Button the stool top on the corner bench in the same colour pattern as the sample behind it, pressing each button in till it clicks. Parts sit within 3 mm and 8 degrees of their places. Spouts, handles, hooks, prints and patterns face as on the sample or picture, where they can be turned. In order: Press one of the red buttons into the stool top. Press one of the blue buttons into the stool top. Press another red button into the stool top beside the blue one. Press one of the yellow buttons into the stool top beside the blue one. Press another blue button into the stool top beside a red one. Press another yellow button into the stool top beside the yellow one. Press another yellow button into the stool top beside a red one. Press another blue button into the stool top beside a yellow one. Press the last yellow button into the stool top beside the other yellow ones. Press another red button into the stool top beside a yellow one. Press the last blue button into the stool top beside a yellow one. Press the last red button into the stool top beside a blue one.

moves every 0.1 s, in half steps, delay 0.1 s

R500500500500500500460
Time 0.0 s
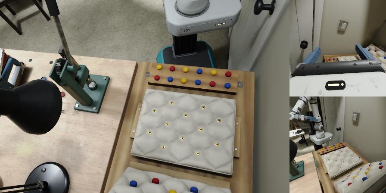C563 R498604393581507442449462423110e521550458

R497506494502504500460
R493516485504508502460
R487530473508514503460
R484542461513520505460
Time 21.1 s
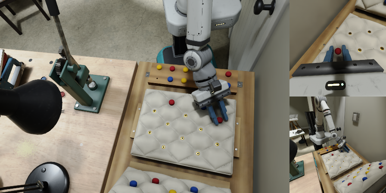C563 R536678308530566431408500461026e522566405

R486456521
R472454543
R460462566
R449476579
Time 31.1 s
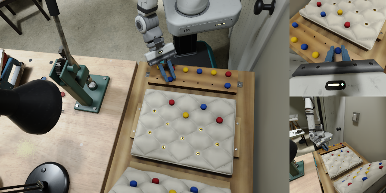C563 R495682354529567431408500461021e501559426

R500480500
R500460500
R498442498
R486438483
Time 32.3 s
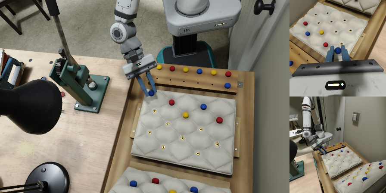C563 R476668331530567432408500460020e497562422

hold
R500500498
hold
R500500500
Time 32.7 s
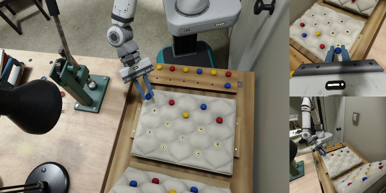C563 R475668330529567431408500461020e496562421

R503500494
R508500481
R515506466
R520516458
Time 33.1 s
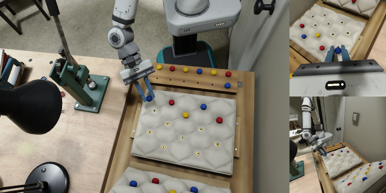C563 R476668328529567431408500461020e496563420

R517524464
R508528479
R501526494
R502524500
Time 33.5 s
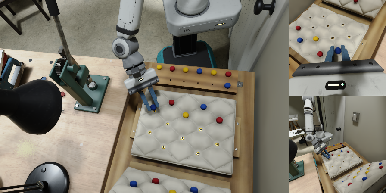C563 R479674321529567431408500461020e495566414

R502522500
R500524500
R500528500
R500528500
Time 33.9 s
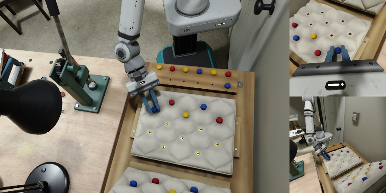C563 R479679321529567431408500461020e494569411

R500522500
hold
hold
R500508500
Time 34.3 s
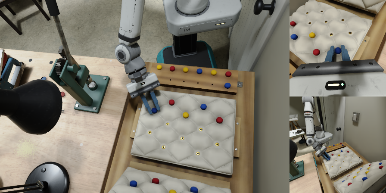C563 R479680321530565430408500461020e493569410

R500500500504500502510
R500500500504500500505
R500498500502500500500
hold
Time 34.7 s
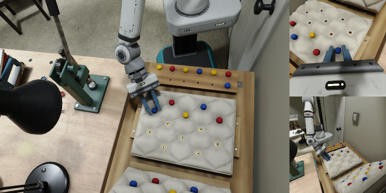C563 R479680321530566431408500461026e493569410

R502496498
R502484500
R505470506500500500509
R516456523500496502500
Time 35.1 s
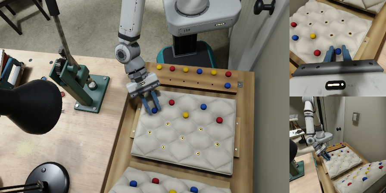C563 R479677321529567431408500461028e495568412

R532454543502494502500
R550462564504490502500
R562478576506488501500
R566490584506488503500
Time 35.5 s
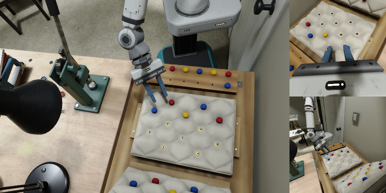C563 R489669333532569435411500455035e502560423

R566498586506488503500
R566502586506486501500
R564508584506486501500
R562514578506488501500
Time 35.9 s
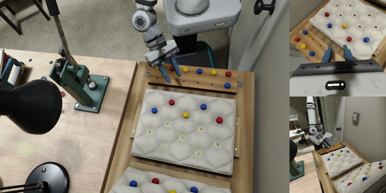C563 R502670351536572441415500447035e510554434

R557520571504488502500
R541524552504492502500
R523524532
R511516515
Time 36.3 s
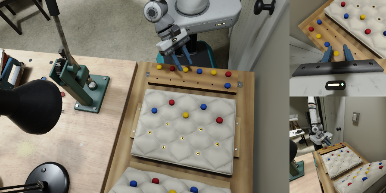C563 R511674362538574445418500443035e513553438

R505506506500498500500
R500500500
hold
hold
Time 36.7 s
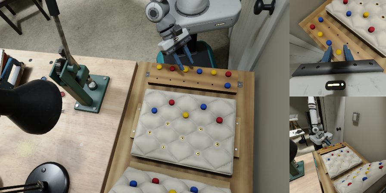C563 R512675363539574445418500442035e513553438

hold
R500510500
R500520500
R500526498
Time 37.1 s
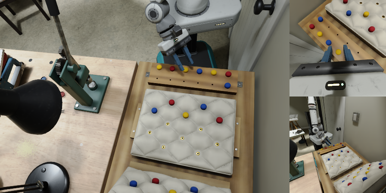C563 R512677363539574445418500442035e512554436

R500526498
R500522500
R500514500
hold
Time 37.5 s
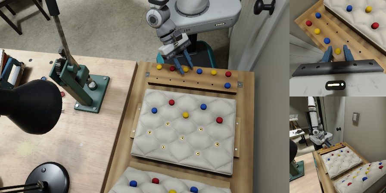C563 R512682363539574445418500442035e509555431

hold
hold
R500500500500500500466
hold
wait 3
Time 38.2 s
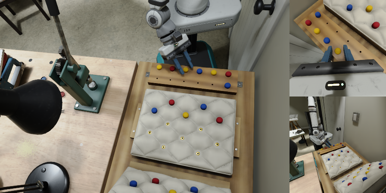C563 R512682363539574445418500442032e509555431

hold
hold
hold
R500490500
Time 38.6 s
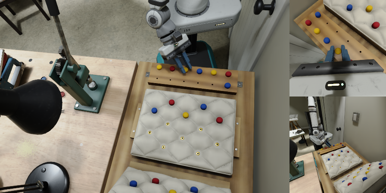C563 R512682363539574445418500442021e509555431

R500476500
R498452496500502500500
R493432487500504500500
R480432462500506500500
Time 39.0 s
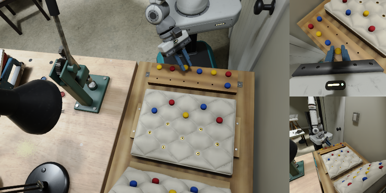C563 R511673362538574444418500443021e514552439

R465456431500508500500
R453482406500510500500
R448496398500512500500
R448500398500514500500
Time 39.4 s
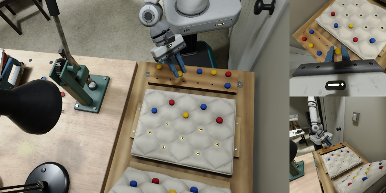C563 R503667345534574443414500449021e511554433

R448504398500514500500
R448508400498514500500
R451508406498512502500
R458506422498510502500
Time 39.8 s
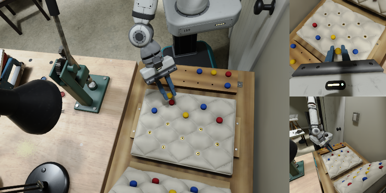C563 R492668324529574440410500457021e505561419

R468504441500508500500
R480502464500506500500
hold
hold
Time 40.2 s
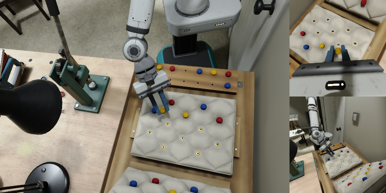C563 R488668315526574439408500461021e503564414

hold
R500500500
R500500498
R505500487
R512504475
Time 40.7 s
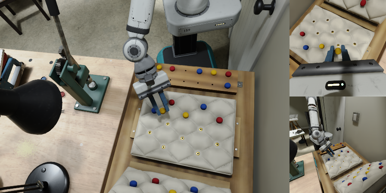C563 R488668315526574438408500461021e503564413

R517512464
R516520462
R510524475
R505526489
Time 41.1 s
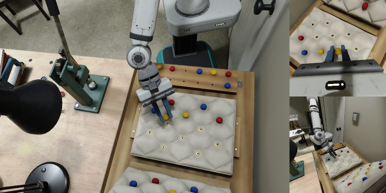C563 R491671308526574439408500461021e503568408

R500524500
R500524502
R500524500
R500526500
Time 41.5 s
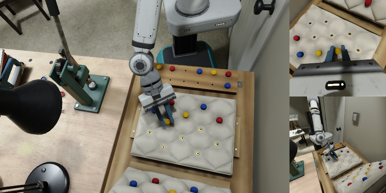C563 R491677307526574438408500461021e502570405

R500528500
R500526502
R500520502
R500520502
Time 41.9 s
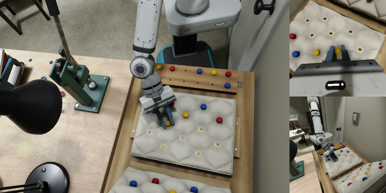C563 R491680307526573437408500461021e501571403

hold
hold
R500510500
R500502500504500500510
R500500500502500500505
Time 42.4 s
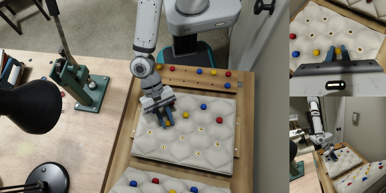C563 R491680307526574438408500461021e501571404

hold
R500498500502500500500
R500496500
R502482500
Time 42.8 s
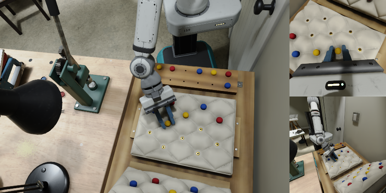C563 R491680307526574438408500461025e501571404

R507468505500498500509
R522456524498496500500
R543456546498490498500
R562462564496486496500
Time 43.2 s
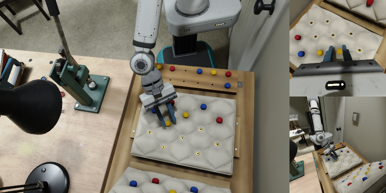C563 R494673310528574438409500459034e505565410

R572476576496482496500
R578488581496478496500
R578494583496478496500
R578498583496478496500
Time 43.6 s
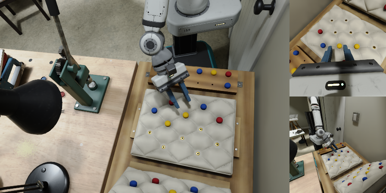C563 R509669326538571440415500447034e511559421

R578502583496478496500
R578506583498478496500
R578510581498478496500
R572514578496480496500
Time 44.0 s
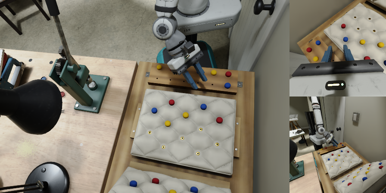C563 R525669344548568445424500435034e516555429

R565518570496482496500
R547522552498488496500
R531524533500494498500
R513516515
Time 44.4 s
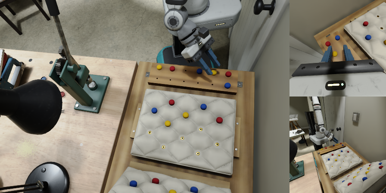C563 R537673357555566448431500427034e518554430

hold
R500500500
hold
R500502500
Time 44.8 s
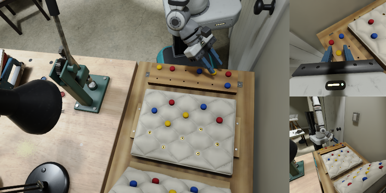C563 R539675358555566449432500427034e518554430

R500510500
R498518500
R500526500
R500526500
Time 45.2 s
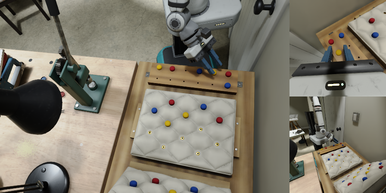C563 R538678358555566449432500427034e517556426

R500522500
R500514500
hold
R500502500
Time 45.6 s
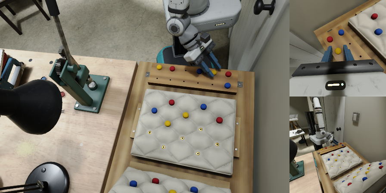C563 R538682358555566449432500427034e516557422

hold
R500500500500500500466
hold
hold
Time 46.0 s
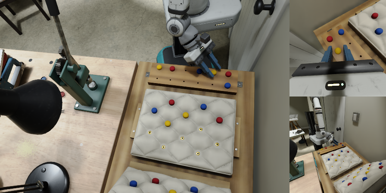C563 R538682358555566449432500427034e516558422

hold
hold
hold
R500490500
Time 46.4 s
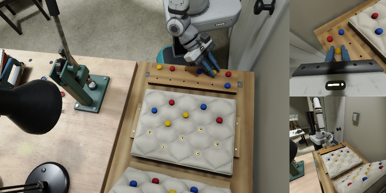C563 R538682358555566449432500427021e516558422

R500476500
R498454496500502500500
R493434489500504500500
R482434464500510500500
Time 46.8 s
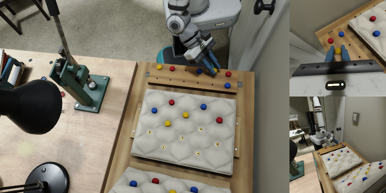C563 R538675357554566448431500428021e518554432

R467454431500518500500
R455478406500524500500
R450494398500526500500
R450502398500526500500
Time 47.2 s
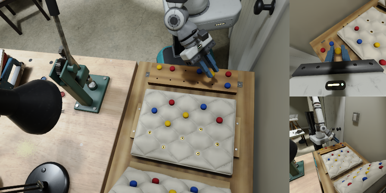C563 R531667342547566442422500437021e518555429

R450506398498526502500
R450506400498524502500
R455506408500524500500
R460506421500520500500
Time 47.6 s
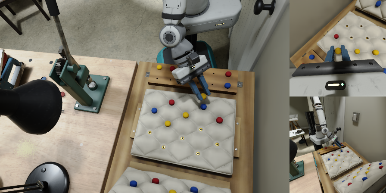C563 R521667321536566434412500452021e515560418

R470506441498516500500
R480502464498510500500
R493500485
hold
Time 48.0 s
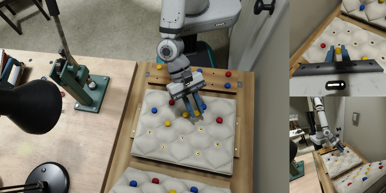C563 R515668310530566431408500460021e514562413

hold
R507502487
R511504473
R516512458
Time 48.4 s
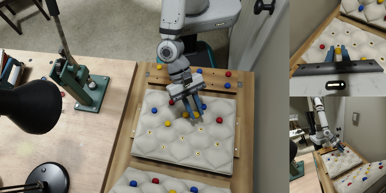C563 R516668309530566431408500460021e514563411

R518518458
R513526471
R505528487
R500526498
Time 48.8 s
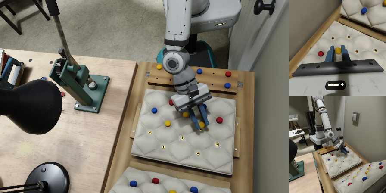C563 R519673301530566431408500460021e514568404

R500522500
R500524500
R500526502
R500528502
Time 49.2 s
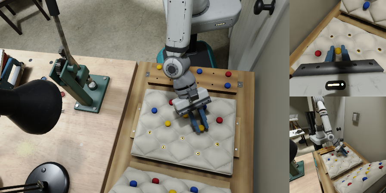C563 R519678301530566431408500460021e514570401

R500526500
R500522500
hold
hold
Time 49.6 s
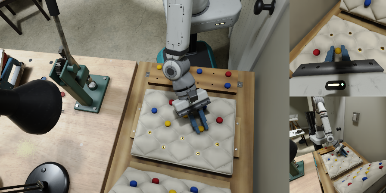C563 R519680301531564430408500460021e513571400

R500510500
R500502500506502503510
R500500500504502502505
hold
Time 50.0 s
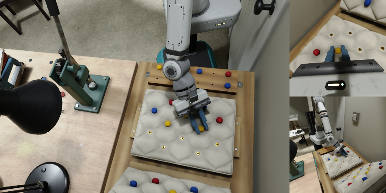C563 R519680301529566431408500461026e514570400

hold
R500496500
R500484502
R505470506500500500509
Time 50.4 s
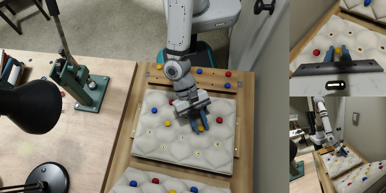C563 R519679301530566431408500461026e514570401

R516456521
R528452540
R542460560
R553476575498500500500
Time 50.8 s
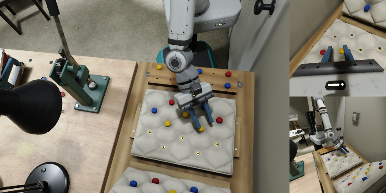C563 R523670307529566431408500461035e518563411

R560490583
R560496585
R560504585498498500500
R560508583
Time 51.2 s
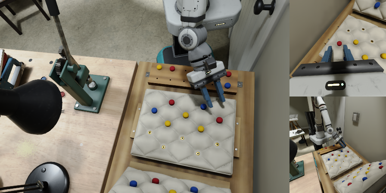C563 R536668324529565430408500461035e524557423

R556514577
R547520568500500498500
R535524549
R521526530
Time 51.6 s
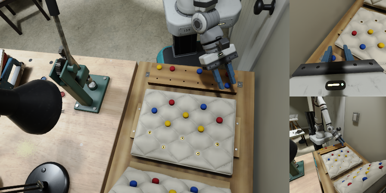C563 R546672340530564429408500461035e528555428

R509518513
hold
hold
hold
